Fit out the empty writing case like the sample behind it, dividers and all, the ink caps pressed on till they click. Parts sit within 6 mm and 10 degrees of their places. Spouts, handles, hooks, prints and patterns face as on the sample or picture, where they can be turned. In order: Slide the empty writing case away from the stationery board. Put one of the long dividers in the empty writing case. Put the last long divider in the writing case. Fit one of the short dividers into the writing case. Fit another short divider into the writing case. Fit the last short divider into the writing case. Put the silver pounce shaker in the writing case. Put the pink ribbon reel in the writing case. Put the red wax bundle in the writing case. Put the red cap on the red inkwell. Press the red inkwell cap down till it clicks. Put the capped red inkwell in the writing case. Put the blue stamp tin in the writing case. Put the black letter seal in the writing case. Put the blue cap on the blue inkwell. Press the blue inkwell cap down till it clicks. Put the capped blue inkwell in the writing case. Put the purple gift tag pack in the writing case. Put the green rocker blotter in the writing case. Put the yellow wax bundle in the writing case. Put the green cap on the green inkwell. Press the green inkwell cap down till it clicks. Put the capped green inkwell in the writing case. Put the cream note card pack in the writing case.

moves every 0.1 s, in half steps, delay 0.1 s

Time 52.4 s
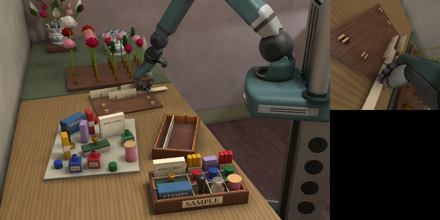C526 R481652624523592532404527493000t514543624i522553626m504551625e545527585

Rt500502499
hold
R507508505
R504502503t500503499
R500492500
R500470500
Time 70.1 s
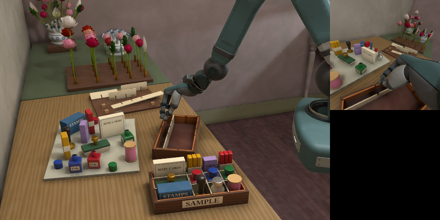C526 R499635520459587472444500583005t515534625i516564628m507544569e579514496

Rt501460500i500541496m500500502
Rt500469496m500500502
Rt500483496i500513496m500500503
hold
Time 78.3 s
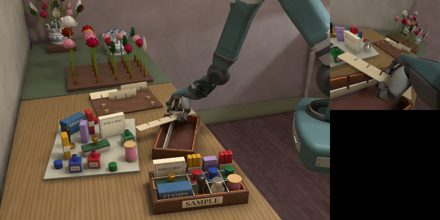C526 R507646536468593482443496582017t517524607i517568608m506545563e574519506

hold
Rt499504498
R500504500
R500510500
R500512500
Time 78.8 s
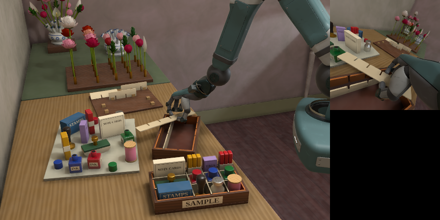C526 R507647536468593482443496582017t517524607i517568608m506545563e573520506

R500512500
R500510500498502500500
R500510500
R500508500
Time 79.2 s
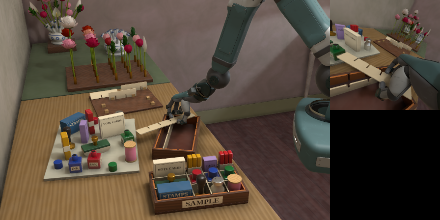C526 R507650536468593481444497583017t517524607i517568608m506545563e572522507

hold
hold
R500500500
hold
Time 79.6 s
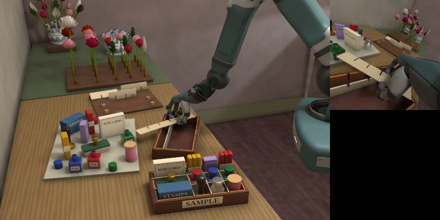C526 R507650536468593481444497583017t517524607i517568608m506545563e572522507

hold
hold
Rt499502499i500496499
Rt500501500i500499500
Rt500498500i500502500
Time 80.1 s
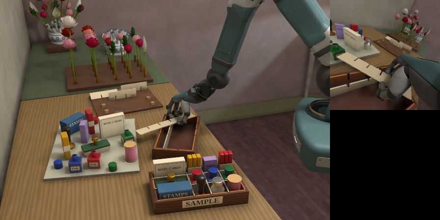C526 R507650536468593481444497583018t517524607i517568608m506545563e572522507

Rt500496501i500504500
Rt499492500i499509499m500500502
Ri499510500m500499505
Ri498509500m500498507
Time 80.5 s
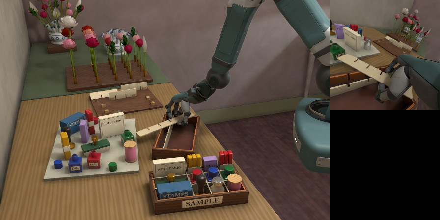C526 R507650536468593481444497583028t516517607i516576607m506544565e572522507

Ri500502500m500499507
R500494500i500499500m500500506
R500480500t500501500
R500468500
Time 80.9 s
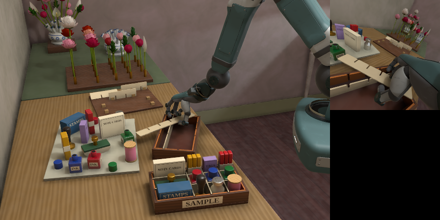C526 R507648536468593481444497583030t516516607i516578607m506543573e573520506

R500462500
R500466498
hold
R500496500
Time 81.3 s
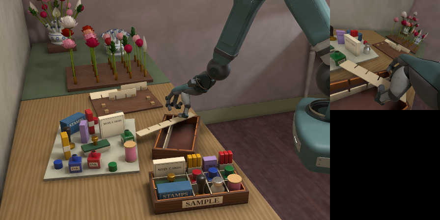C526 R507642536468593481444497583029t516517607i516578607m506543574e578517504

Rm500500501
hold
Ri500500501
Rt501497506i499505508
Rt503488514i498515515
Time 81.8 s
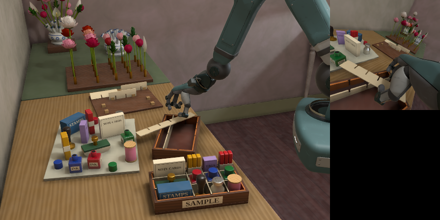C526 R507642536468593481444497583030t516516608i516579610m506543575e578517504

Rt500479516i499523515
Rt498477510
Rt500483503i502508502
Rt499492499i501504499
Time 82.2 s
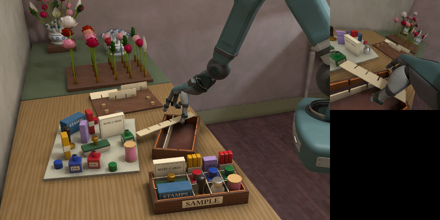C526 R507642536468593481444497583067t516491624i515603625m506543575e578517504

Rt499496499
hold
hold
hold
hold
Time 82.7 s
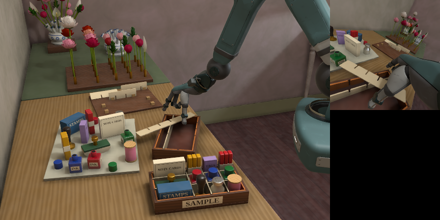C526 R507642536468593481444497583072t515487623i515606624m506543575e578517504

hold
R490498499496496487500t500506502i500490502
R480494497490492474500t500512502i500483502
R474492496489490468500i500484501
R474494496489490468500t500511500i500489500
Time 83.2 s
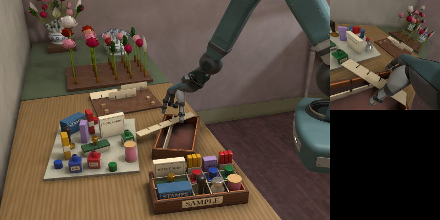C526 R504641535483595475440511579054t515498625i515590626m506543575e577517503

R474494496489490468500t500509499i500489500
R476494496486490470500t500509499i500488500
R476494496486490470500t500511500i500489500
R476496496486488470500t500512500i500488500
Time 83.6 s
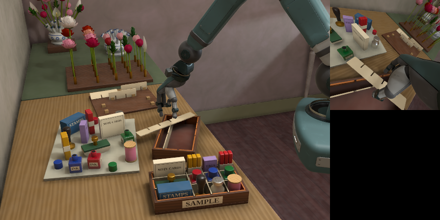C526 R500640534508593465440532573036t515509624i515577626m506543575e572520504

R475498494486488470500t500511500i500488500
R475498494486490470500t500510500i500489500
R476496496486488470500t500509500i500494500
R476496496486488470500t500510500i500496500
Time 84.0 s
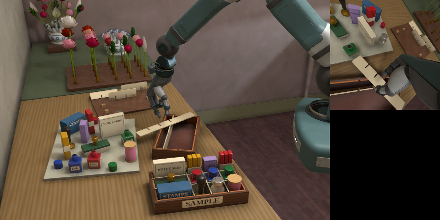C526 R495639533532585458443553563017t515522625i515564626m506543575e563528507

R477498494486490470500t500504500
R477498494486490470500t500503499i501494498m500500499
R477498494486488470500t500504500i500499500m499500500
R477500494486488472500t500503499i500498499
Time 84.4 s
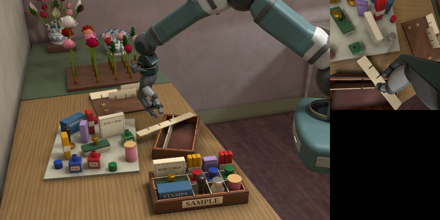C526 R491638531553571453452571552009t516527624i516560625m506543574e552541510

R478500497484490471500t500506499i500496499m500500498
R478500497484490469500t500502500i500502500m501500500
R480508497486490474500t500502500i500499500
R486516496487492478500t500504499i500496499m500500498
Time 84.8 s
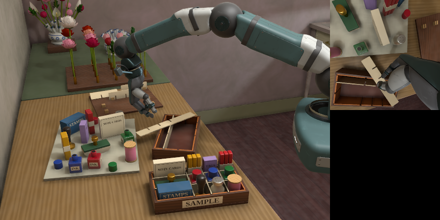C526 R487638530569552451465584541005t516531624i516560625m507543574e542562513

R494512499492496487500t500507498i501493498m500500497
Rt499499501i499504501m500500501
R502500502m500500502
hold
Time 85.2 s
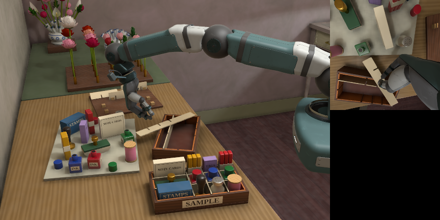C526 R486639530573547451469588537004t515533624i516560625m507543574e540572514

R500504500
R500516500498500498500i500501500
R502532500499500496500
R502538502497500495500
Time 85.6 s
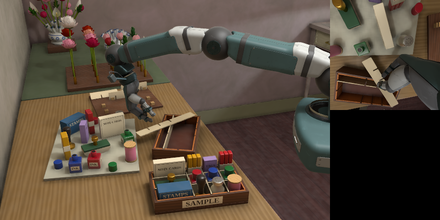C526 R487643530574545450471588536007t515531625i515562625m507544574e539576514

R500532502499500496500
R500526500
R500520498
R503510496
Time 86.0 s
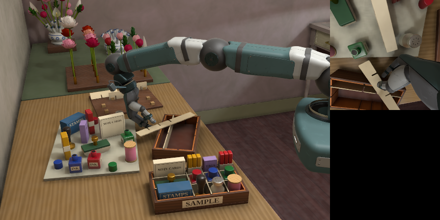C526 R487648530575543450472589536007t515531625i515562625m507544574e538583514

R505502493
R508498489
R508500489
R506500489500498500500
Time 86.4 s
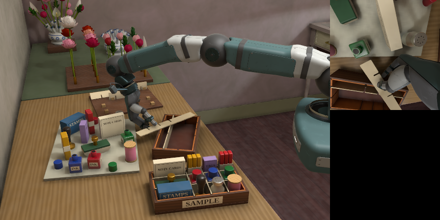C526 R488649528575543450473589536007t515531625i515562625m507544574e539577514

R506500489
hold
hold
hold
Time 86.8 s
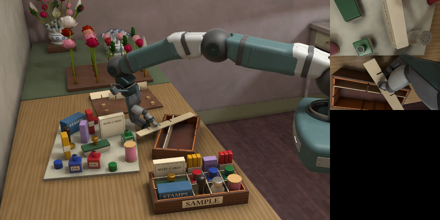C526 R489649527576543451472589536007t515531625i515562625m507544574e539575513

Rt500506500i500496500
hold
Rt500506500i500495500
Rt501506500i501495500
Ri501495500
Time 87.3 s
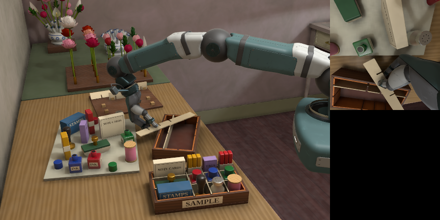C526 R489649527576543451472589536000t515537625i516558626m507544574e539575513

Rt500501500i500495500
Rt500504498i500497499
Rt501509497i501494497m500500498
Rt502514495i502491496m500500497
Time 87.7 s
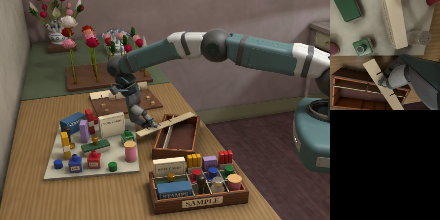C526 R489649527576543451472589536000t515537625i516554626m507544574e539575513

Rm500500497
Rt501512496m500500497
Rt501511496m500500497
Rm500500497
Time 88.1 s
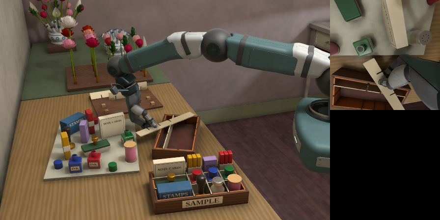C526 R489649527576543451472589536000t515539624i517554625m507544570e539575513

Rm500500497
hold
R500494500m500500497
R500484500
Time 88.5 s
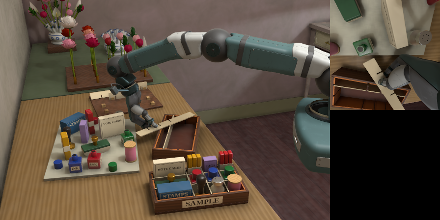C526 R489649527576543451472589536000t515539624i517554625m507544567e539574513

R500472500m500500497
R500466500
R500472500
R500486500t502510497m500501499
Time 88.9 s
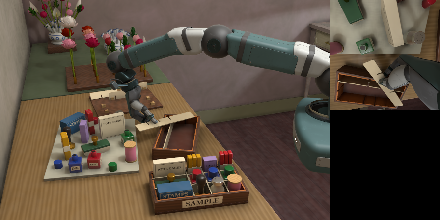C526 R489643527575543451472589536000t515540624i517553625m507544564e539570513

hold
hold
R504492503507514495500
R510486503511528492500
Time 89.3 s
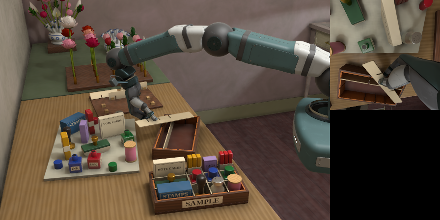C526 R489642527575543450473589536000t515540624i517553625m507545563e540570513

R514488504514534488500
R516492504514534488500
R516496504514534488500
R516494504514532488500
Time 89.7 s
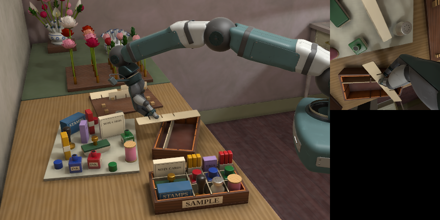C526 R491639527565543437491586550000t515540624i517553625m507545563e542565514

R516494502516532488500
R516494502516532488500
R516496502516532488500
R516496502516532486500
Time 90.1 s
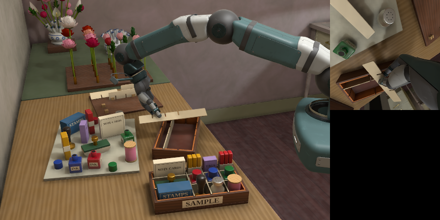C526 R495638528552545427512580559000t515540624i517553625m507545563e544560515

R516494500516532486500
R516494500516530486500
R516494500516530486500
R516494502516530486500
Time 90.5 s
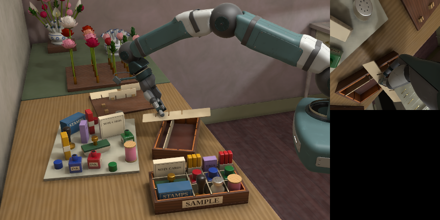C526 R498638528538550422535570562000t515540624i517553625m507545563e546556515

R514494500516530486500
R514494500518530487500
R516494500518530485500
R516494500518530485500
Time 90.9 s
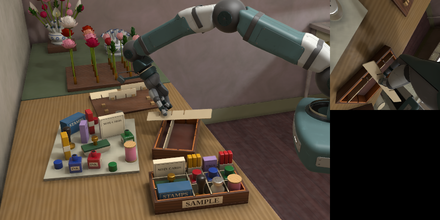C526 R500636529525557422555558560000t515540624i517553625m507545563e548552515

R516494500518530485500
R516492498518528485500
R516492498518528485500
R514494500518528485500
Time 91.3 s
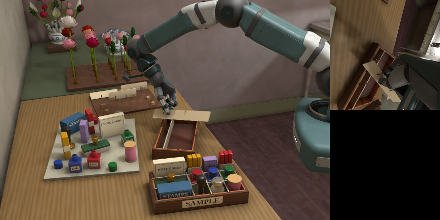C526 R504635529515565425574543552000t515540624i517553625m507545563e550548515

R514494500518528485500
R514494498519528483500
R514492498521528483500
R514492498520528485500
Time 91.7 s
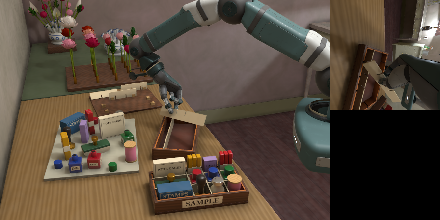C526 R507634529508574433588526539000t515540624i517553625m507545563e551546514

R516494500520526485500
R514494500519526483500
R514494498521526483500
R514494498521526483500
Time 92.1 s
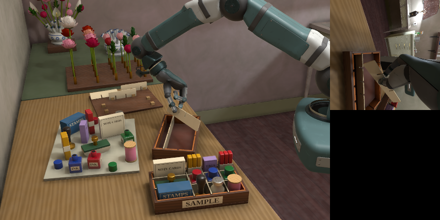C526 R510633530505582444597510523000t515540624i517553625m507545563e552544513

R514492498521526483500
R512494498523526483500
R512496498523526483500t503510496i501493497
R512498498521524483500
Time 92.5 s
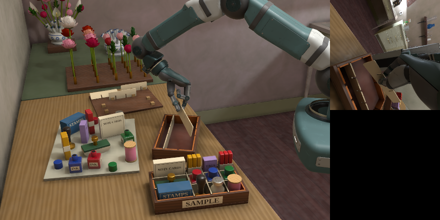C526 R513632530505590457600496504000t515540624i517553625m507545563e552543513

R510508500518520485500
R508518499516516486500
R504514499509510491500
hold
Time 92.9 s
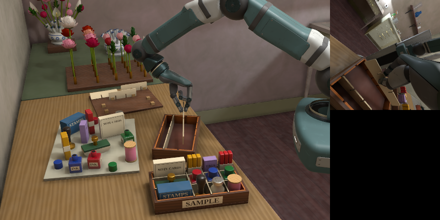C526 R515635530510594468598485488000t516540624i517553625m507545563e551545513

hold
R498484490506502501500
R495468477512504500500
R497458469514504498500
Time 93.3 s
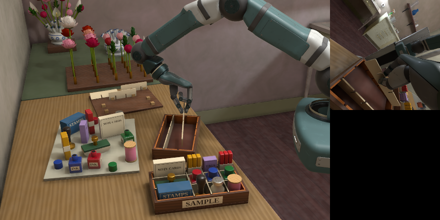C526 R515633529510595472598486486000t516540624i517553625m507545563e552542510

R497460469514504498500
R497480479510504500500
R498498488506502501500
R499504496
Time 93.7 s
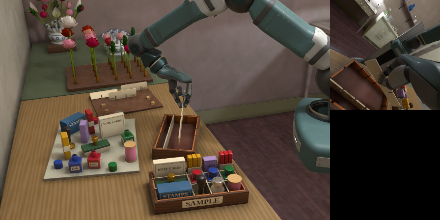C526 R514627523510598480597486482000t516540624i517553625m507545563e553537506

hold
hold
R498516502498500498500
R495530503499500496500
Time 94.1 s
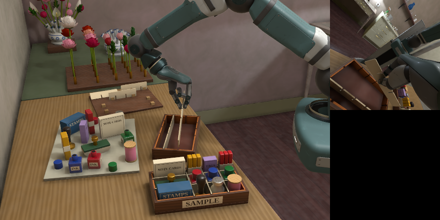C526 R514627523510598481597486482000t516540624i517553625m507545563e552539506

R497536508499502496500
R500536510
R502540510500502502500
R502542512500502502500
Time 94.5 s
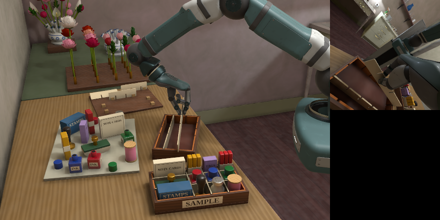C526 R513635524512597480597484481000t516540624i517553625m507545563e550544508

R503538509
R501526506
R503504507500502500500
R502486510498502500500
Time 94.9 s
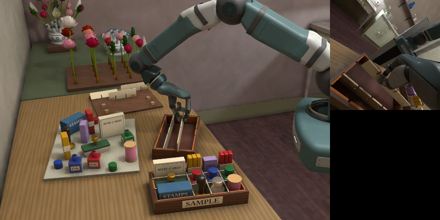C526 R514642526511597479597484480000t516540624i517553625m507545563e548547510

R506482517498502502500
R506490517498502502500
R504496511
hold
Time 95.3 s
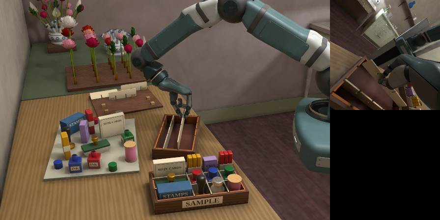C526 R515639530510597477597485479000t516540624i517553625m507545563e550546512

hold
hold
R496482485502498498500
R492464471502496498500
